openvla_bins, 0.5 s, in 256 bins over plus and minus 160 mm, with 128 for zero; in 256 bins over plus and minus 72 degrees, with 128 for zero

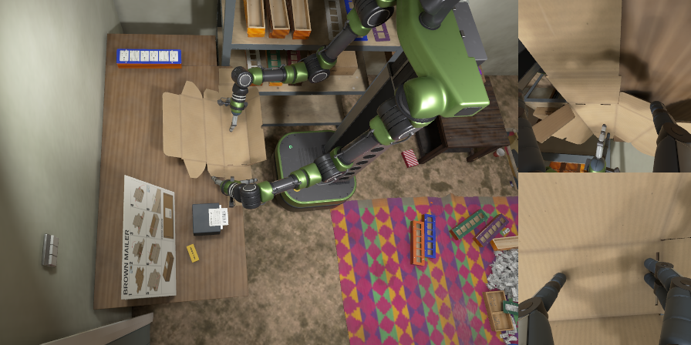R -133 -260 1715, -31 30 90, -10 -95 28, 111, tips 0 -65 146, 12 63 146, -12 64 146. L -120 32 1590, -8 -23 97, -99 -9 -10, 126, tips 0 75 145, 12 -104 128, -12 -103 128. Base. Camera 2367, 13 -31 -94

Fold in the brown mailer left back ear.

128 128 128 128 128 128 194 128 129 127 128 128 128 128 127 128 121 114 140 135 128 126 255 128 128 128 128 128 128 128 128 128 128 128 128
